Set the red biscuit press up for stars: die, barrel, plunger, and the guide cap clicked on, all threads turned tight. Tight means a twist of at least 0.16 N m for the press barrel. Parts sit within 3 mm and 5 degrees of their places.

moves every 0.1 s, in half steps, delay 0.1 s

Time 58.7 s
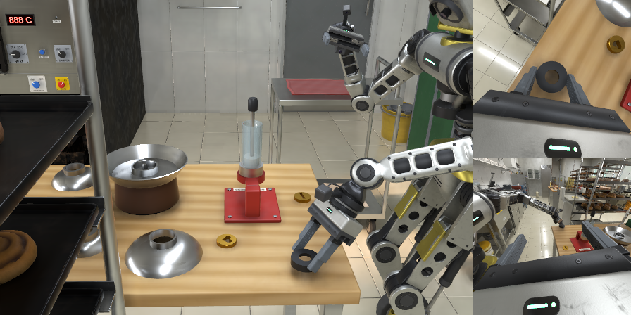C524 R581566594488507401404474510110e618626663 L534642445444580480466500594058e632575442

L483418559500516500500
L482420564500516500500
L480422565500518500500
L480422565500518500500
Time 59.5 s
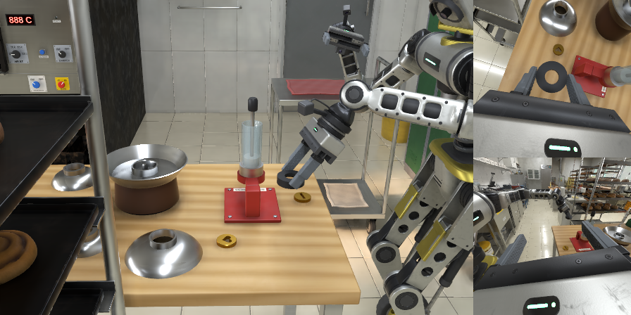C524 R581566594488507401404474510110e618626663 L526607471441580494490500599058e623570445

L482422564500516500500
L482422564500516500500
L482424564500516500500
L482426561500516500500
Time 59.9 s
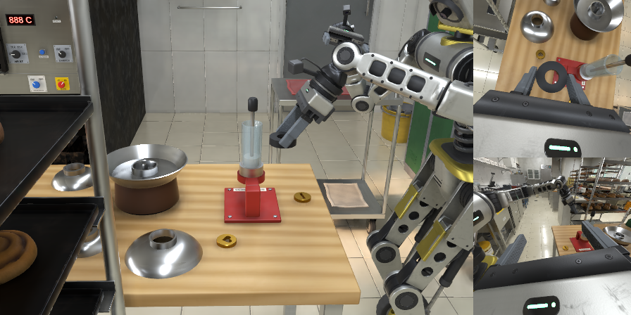C524 R581566594488507401404474510110e618626663 L523590485441580501502500600058e613566450

L485436552500514500500
L489450540500510500500
L494474523500506500500
hold
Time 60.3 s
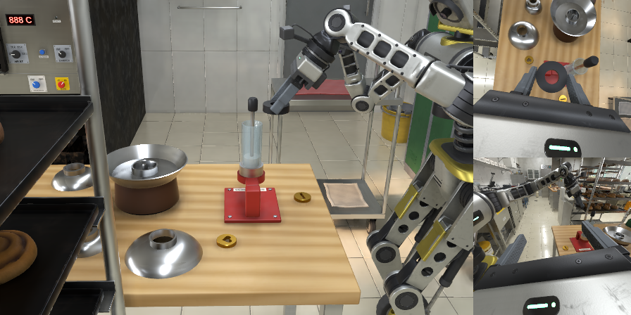C524 R581566594488507401404474510110e618626663 L520578496441581506511500599058e606562454

hold
L499500498
L498500504
L489500522
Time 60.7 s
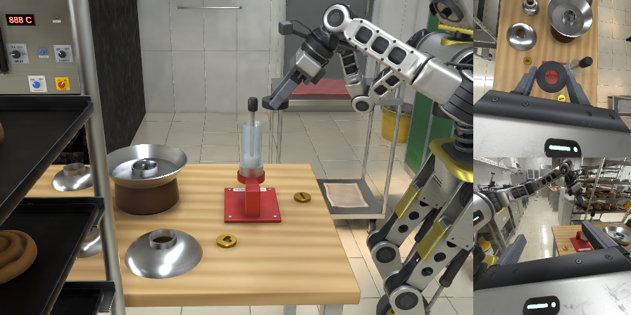C524 R581566594488507401404474510110e618626663 L520578496441581507512500599058e606562455

L477500543e471486525
L469502556
L467500560
L468502559
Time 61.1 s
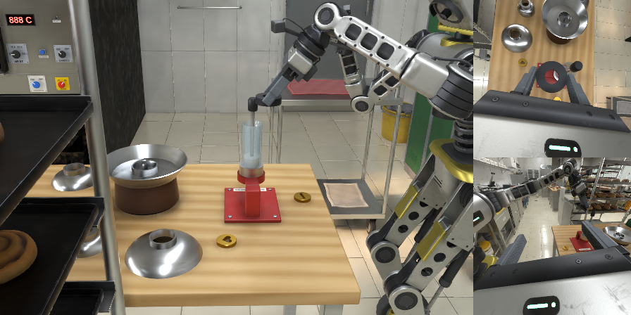C524 R581566594488507401404474510110e618626663 L515578505441581507512500599058e599560461

L470502555
L475502544
L483502534
L491510519
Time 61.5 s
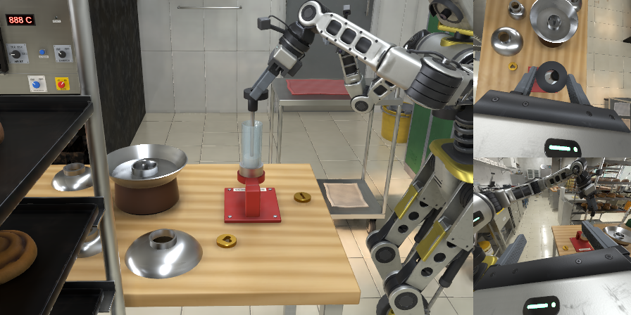C524 R581566594488507401404474510110e618626663 L509578516441581507512500599058e592559469

L497518507
L500524500
L500522497
L500514500
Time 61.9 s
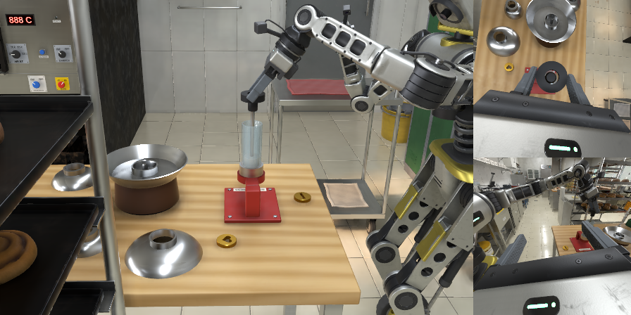C524 R581566594488507401404474510110e618626663 L508582518441581507512500599058e592561468

L500504500
hold
hold
L500522500
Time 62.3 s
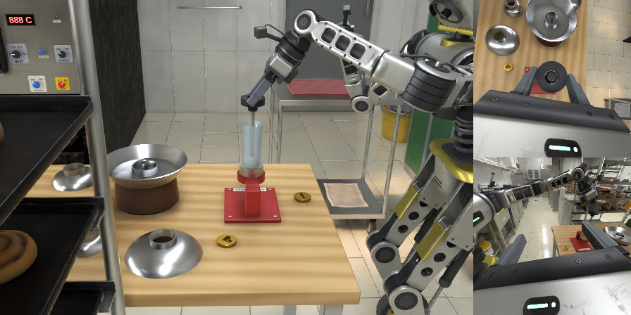C524 R581566594488507401404474510110e618626663 L508583518441581507512500599058e592561468

L500544500
L499554498
L499550498
L500542500
